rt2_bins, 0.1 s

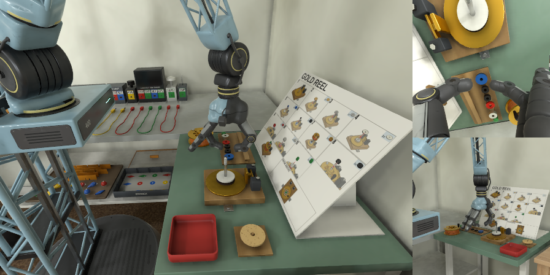R 575 -60 54, 1 -1 -100, -90 43 -1, 33, tips 0 -29 158, 30 116 165, 0 27 160, -30 111 168. Camera 444 -643 420, 9 88 -47, 99 -12 -4

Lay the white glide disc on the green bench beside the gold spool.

0 125 119 134 128 129 114 177 128 128 128 128 128 128 128 128 128 128 130 126
